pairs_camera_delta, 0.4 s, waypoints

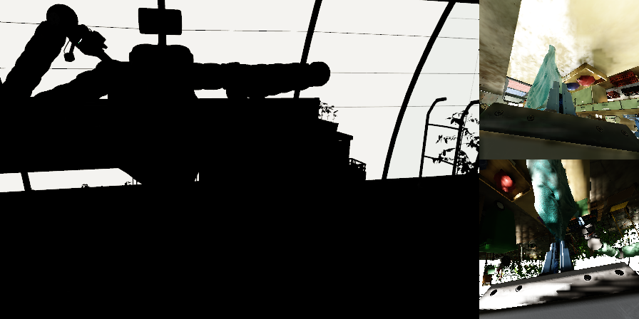R -397 -295 1072, 73 67 15, 0 -22 98, 5. L -107 -79 1236, -48 86 -18, 60 17 -78, 3. Base. Camera 1282, 1 -97 -23

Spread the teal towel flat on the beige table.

R: position x=-30 y=+34 z=+19 rotation rx=-0.1 ry=-5.8 rz=+1.7 grip=+2 | L: position x=+17 y=-25 z=-5 rotation rx=+5.6 ry=+10.8 rz=-6.7 grip=-3 | base forward=+0 left=+0 turn_left=+0.0
